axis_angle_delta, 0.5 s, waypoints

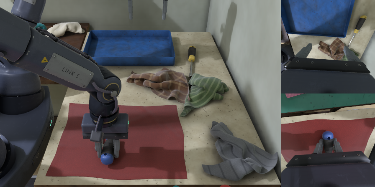R 392 -119 25, 0 0 -100, -100 -1 0, 33. L 499 379 214, 0 0 -100, 100 0 0, 110. Base. Camera 483 -653 611, -1 81 -59, 100 1 0

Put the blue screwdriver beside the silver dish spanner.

right position: 0.0 0.0 -0.6; rotation: 0.80 -0.56 -0.21 0.1; gripper: 4.7
left position: 0.0 0.1 0.0
base: 0.0 0.0 0.0
